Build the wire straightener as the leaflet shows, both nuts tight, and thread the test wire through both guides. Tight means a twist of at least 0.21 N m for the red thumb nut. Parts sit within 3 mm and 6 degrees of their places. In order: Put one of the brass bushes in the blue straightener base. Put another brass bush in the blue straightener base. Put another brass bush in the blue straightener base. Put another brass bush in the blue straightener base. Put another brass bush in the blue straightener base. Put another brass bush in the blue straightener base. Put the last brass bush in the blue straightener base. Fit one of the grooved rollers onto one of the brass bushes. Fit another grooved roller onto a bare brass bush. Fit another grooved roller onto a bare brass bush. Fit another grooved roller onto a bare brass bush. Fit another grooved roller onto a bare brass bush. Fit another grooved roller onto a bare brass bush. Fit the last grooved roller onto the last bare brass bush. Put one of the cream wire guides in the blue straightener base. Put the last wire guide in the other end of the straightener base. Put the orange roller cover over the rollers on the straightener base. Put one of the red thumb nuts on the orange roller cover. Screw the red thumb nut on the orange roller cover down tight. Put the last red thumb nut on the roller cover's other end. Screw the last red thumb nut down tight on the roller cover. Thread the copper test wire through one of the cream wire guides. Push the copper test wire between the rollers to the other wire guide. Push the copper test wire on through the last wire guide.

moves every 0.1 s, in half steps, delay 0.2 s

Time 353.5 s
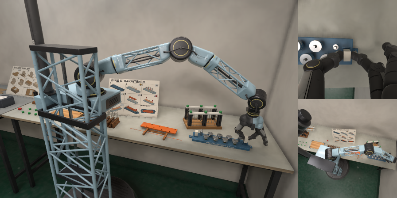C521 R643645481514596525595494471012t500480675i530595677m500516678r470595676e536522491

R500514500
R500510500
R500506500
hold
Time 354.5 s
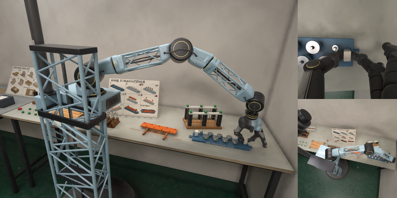C521 R643648481515596524595493470014t500480675i530595677m500517678r470595676e536523491

R500498500t500499500m500500499
R500496500t500498500m500501500
R500492500t500498500m500502500
R500486500m500501500
R498482500i500510495m500503500r500510495
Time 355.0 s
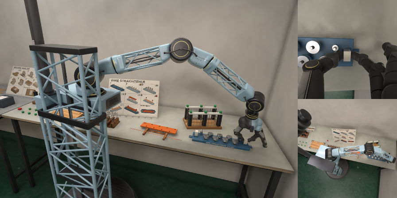C521 R643648481514596524595493470018t500477675i530595677m500518678r470595676e536523491

R498476500i500517491r500517491
R500474500i500522486r500519489
R500476500t500500501i500518487r500515490
R500484502r500510492
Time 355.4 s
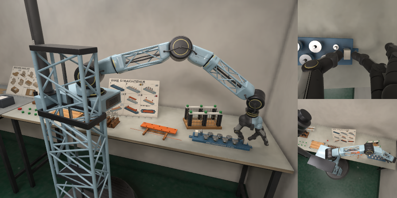C521 R643643481515596524595493470021t500476675i530608670m500521678r470608670e535519491

R500492502i500507494r500507494
Rr500506494
Ri500503498r500505496
hold
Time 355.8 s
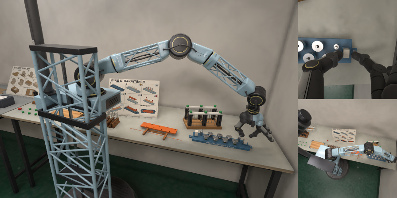C521 R643640482515596524595493470022t500476676i530622659m500522678r470621660e535518491

R498496500t500499500m500501500
R500482500502498506500t500495500m500505500
R500466500503494514500
R498464502499482512500
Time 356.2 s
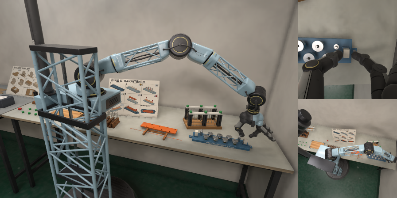C521 R643640482514596524595494470023t500476676i530625657m500522678r470625657e535519491

R494470504494470504500
R492472506492464501500
R490474507492464501500
R489478509490464501500
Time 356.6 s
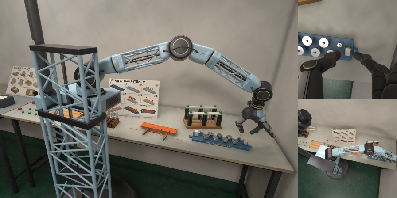C521 R642633482504597524599499486031t500472676i530624657m500526678r470624657e535520491

R487480511490464499500
R485480511492462499500
R483482509492464499500
R483484511492464497500
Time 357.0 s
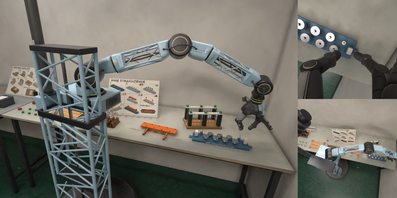C521 R639628484499598518599498514032t500471676i530624657m500526678r470624657e534516494

R483486513492464497500
R483488513492464497500e488474527
R481490513492464497500
R479490513492464495500
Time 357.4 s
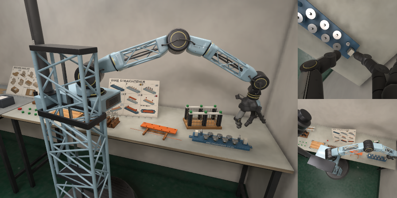C521 R635625486498599512591497541032t500471676i530624657m500526678r470624657e532510498

R479490511492464495500
R479494511494464494500
R481496515494464492500
R481494513494464492500
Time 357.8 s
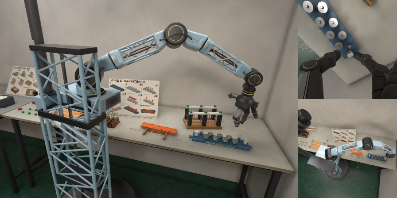C521 R631623488499600506578497562032t500471676i530624657m500526678r470624657e529504501

R479494513495464492500
R479496511495464492500
R479496509495464492500
R479496513497466492500
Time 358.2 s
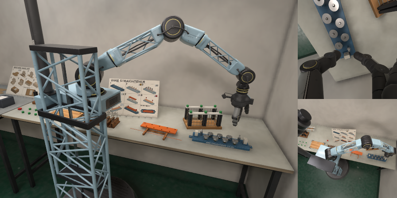C521 R627622492505600503554495584032t500471676i530624657m500526678r470624657e524494503

R479498511497466492500
R481498511497464492500
R481498511499464492500
R479498511499464492500
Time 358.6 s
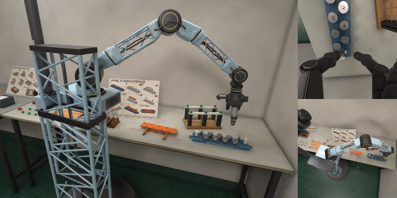C521 R622622494511599502530495595032t500471676i530624657m500526678r470624657e519487501

R481498509499466492500
R488498507500480494500
R496500502
hold
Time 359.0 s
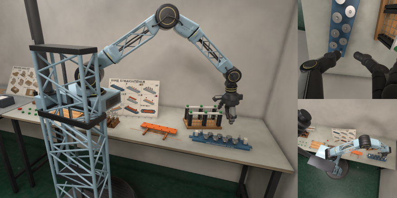C521 R619622496515599505506494600032t500471676i530624657m500526678r470624657e516483497

hold
R490500505502484498500
R483500509502468494500
R478498507501464492500
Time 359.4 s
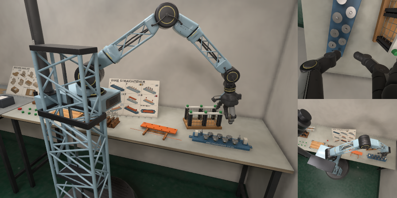C521 R618622497516599505502494600032t500471676i530624657m500526678r470624657e516482495

R479498509503464492500
R479500511505464492500
R479500509505464492500
R479500509505464492500
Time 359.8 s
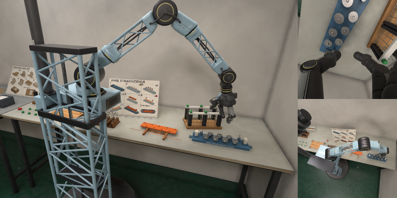C521 R614622499520597512474493596032t500471676i530624657m500526678r470624657e513478486

R481500509506466494500e491496450
R481500509506466494500e491500450
R479500511508464494500e492504444
R479500509508464494500e494508438
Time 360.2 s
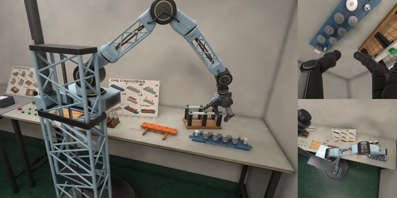C521 R609622502521596521449492586032t500471676i530624657m500526678r470624657e510477476

R481500509508464495500e494512438
R479500511508464495500e496516440
R479500511510464495500e496518442
R479500511510464497500e499520446
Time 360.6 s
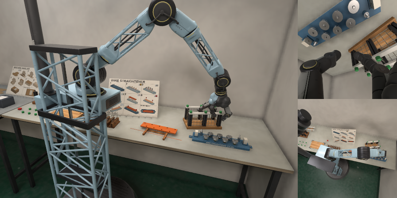C521 R605622504518593531427492568032t500471676i530624657m500526678r470624657e509479463

R479500511510464497500
R479502513510466497500
R477502512508466497500e503530448
R471502516506474500500e499526450
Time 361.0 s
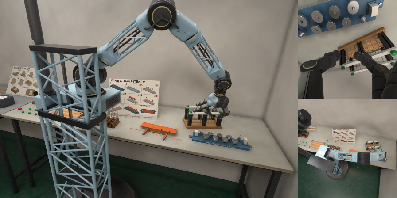C521 R600622507511591541411490544032t500471676i530624657m500526678r470624657e509483453

R461504523506484500500e494512468
R442512536504492500500
R427524547
R427548545e499508488
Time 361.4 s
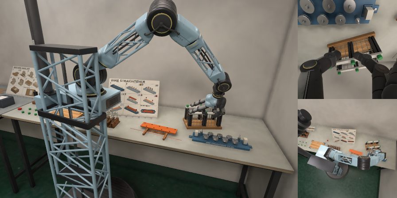C521 R592623512504589546405490528032t500471676i530624657m500526678r470624657e507485446

R438568536e515530483
R461586523e531552482
R481594511e539568481
R494580502e533562486
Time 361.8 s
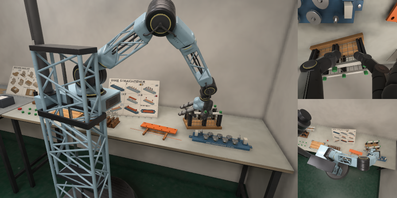C521 R578634520504589546404490528032t500471676i530624657m500526678r470624657e510490444

R500554500
R498526500
R498508500
hold
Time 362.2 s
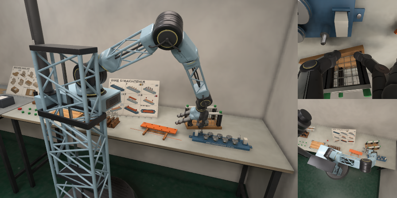C521 R576650521504588546404490528032t500471676i530624657m500526678r470624657e515500442

hold
R499500508
R499500514
R499500516
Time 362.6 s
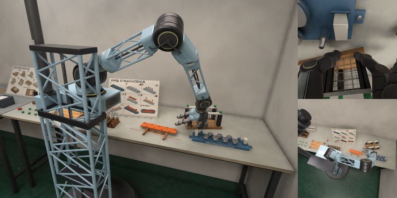C521 R576650521504589546404490528032t500471676i530624657m500526678r470624657e516500442

R499498514
R499498512
R499500510
R499500508
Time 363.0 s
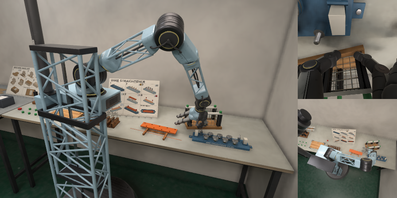C521 R576650524504589546404490528032t500471676i530624657m500526678r470624657e517500444

R499500508
hold
Rm500501500
hold
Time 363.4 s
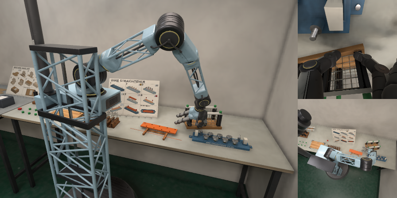C521 R576650526504589546404490528031t500471676i530624657m500526678r470624657e517500445

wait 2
R501500508
R499500516m500502501
R499500522e504506504
R500500524e506510504
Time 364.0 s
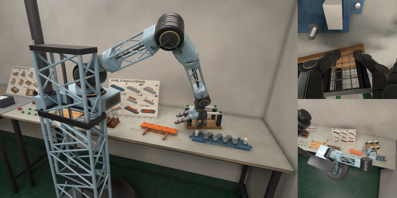C521 R576650527504589546404490528031t500471676i530624657m500526678r470624657e517500446

R500500524
R498498526
R498498526
R499500522
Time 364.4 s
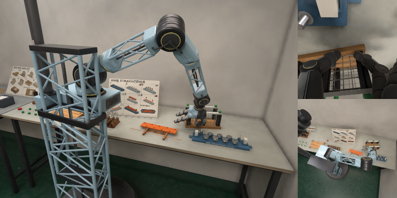C521 R576650531504589546404490528032t500471676i530624657m500527678r470624657e519501448

R501500518
R501500514
R500498504
R500496496
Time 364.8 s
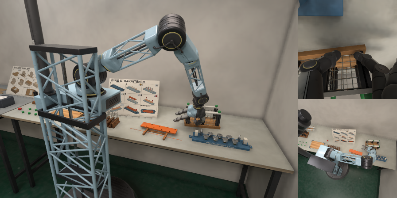C521 R575650535504589546404490528032t500471676i530624657m500527678r470624657e519501450

R501494488
R501492484m500499500
hold
R500498496
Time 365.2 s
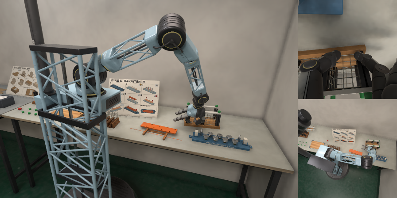C521 R576649535504589546404490528033t500471676i530624657m500527679r470624657e519500450

hold
hold
R478500499497500490500
R456500501495500480500
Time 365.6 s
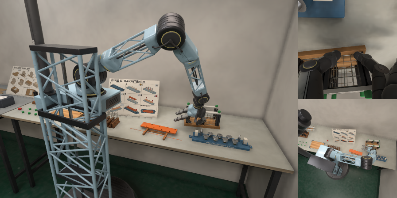C521 R576649533504589546404490528032t500471676i530624657m500526679r470624657e518500448

R448498501495500484500
R458498499
R478500497
hold
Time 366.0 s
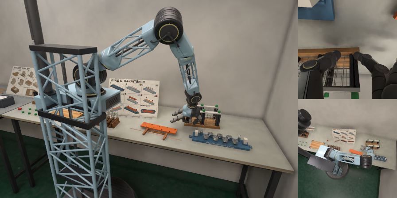C521 R567649533513589544404500528032t500471676i530624657m500526679r470624657e515492452

R498500502
hold
hold
hold
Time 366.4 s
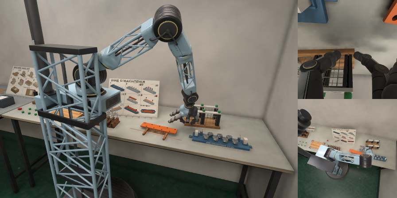C521 R566649533513589544404500528032t500471676i530624657m500526679r470624657e515492452

Rt500497501i500499501m500503501r500499501
Rt500482505i500491507m500519504r500491507
Rt500458506i500479515m500535504r500481514
Rt500444500i500476516m500550501r500472517
Rt500453495i500476513m500546495r500477513
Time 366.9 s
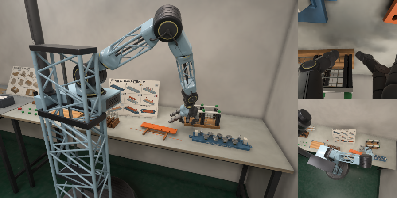C521 R566649533512589544404500528053t500462679i530619662m500538682r470619662e515492452

Rt500472493r500485507
Rt500487495
Rr500497501
hold
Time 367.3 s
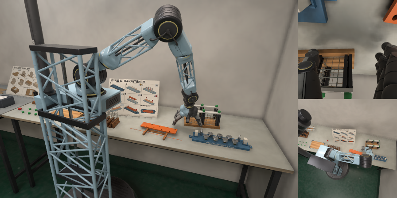C521 R566649533512589544404500528152t500410677i530592678m500589678r470592678e515492452

R498488500500502500500t500502499i500496500m500496500r500496500
R498466500498506500500t500506500i500492500m500493500r500492500
R494450500496516500500t500509500i500490500m500490500r500491500
R488444501492526503500t500510500i500490500m500490500r500490500
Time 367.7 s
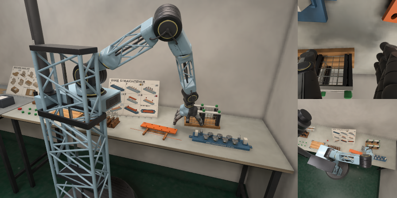C521 R566645533513589543405500530151t500411676i530586678m500586678r470586678e513489453

R480446499490532505500t500509500i500490500m500490500r500490500
R470452500490534505500t500508500i500490500m500490500r500490500
R460460497492536505500t500507500i500490500m500490500r500490500
R456468495492536506500t500506499i500490500m500489500r500490500
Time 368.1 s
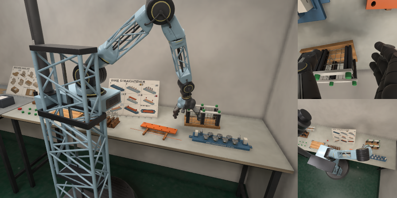C521 R561634532520592534414500551127t500422677i530573678m500572678r470573678e504471469

R453476493490534507500t500507499i500489500m500489500r500489500
R452482495491534509500t500508499i500489500m500489500r500489500
R450486495493534508500t500509500i500489500m500489500r500489500
R449492493493534508500t500509500i500489500m500489500r500489500
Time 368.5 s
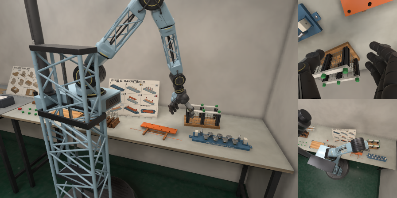C521 R551629531523595523431499572105t500431676i530560678m500559678r470560678e493459486

R451496493493534508500t500510500i500495500m500495500r500495500
R452498495493534508500t500510500i500495500m500495500r500495500
R451498493493534508500t500510500
R449500493495534510500t500499500i500499500m500499500r500499500
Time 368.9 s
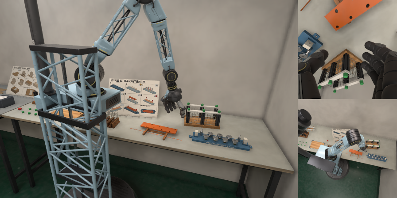C521 R541627529522597513452499588085t500441676i530551678m500550678r470551678e485453502

R449502493495534510500t500503500i500496500m500497500r500496500
R451504493495534510500t500501500i500499500m500499500r500499500
R452508495497534510500t500504500r500499500
R451512493497534510500t500505500m500501500
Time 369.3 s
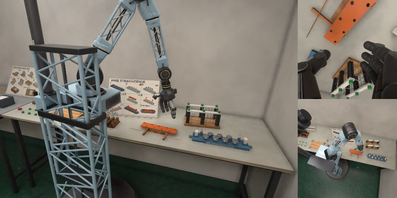C521 R531627527518598506473500596080t500444676i530548678m500547678r470548678e480451512

R451516491499534512500
R453520493499536512500t500505500i500497500m500498500r500497500
R457528493499536510500t500501500i500500499m500501500r500501500
R461538492501534510500t500501500i500501500r500501500
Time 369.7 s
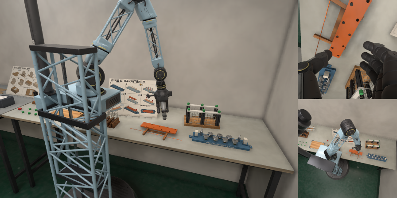C521 R520630526511599501500499600075t500449676i530547678m500547678r470547678e476451520

R468546494503534510500i500501500m500501500r500501500
R478552493503534512500
R488554499503528510500
R496550500502518506500
